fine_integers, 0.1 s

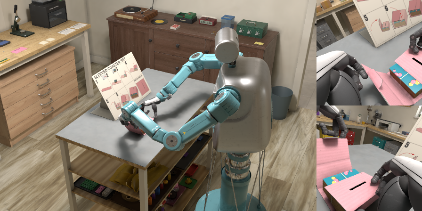R 548 -35 46, 6 52 -85, 97 18 18, 37, tips 15 11 112, 15 82 113, 6 43 75. L 589 129 89, -25 -32 -91, -91 40 11, 36, tips 16 -11 113, 15 -82 113, 6 -43 75. Base. Camera -29 1857 1297, 22 -83 -51, -97 -25 -1
54786,-3540,4596,-17176,-21801,-6651,3656,1529,1124,11169,1519,8241,11325,648,4319,7451,58881,12931,8861,15279,-22743,1860,3600,1557,-1149,11252,1546,-8152,11350,591,-4345,7453,0,0,0

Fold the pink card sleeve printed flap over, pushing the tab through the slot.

54636,-3506,3654,-17212,-21648,-6320,3686,1601,1133,11144,1329,8309,11501,647,4309,7450,58253,9906,10133,15185,-22418,2174,3632,1578,-1128,11240,1487,-8134,11385,592,-4347,7465,3,-18,1
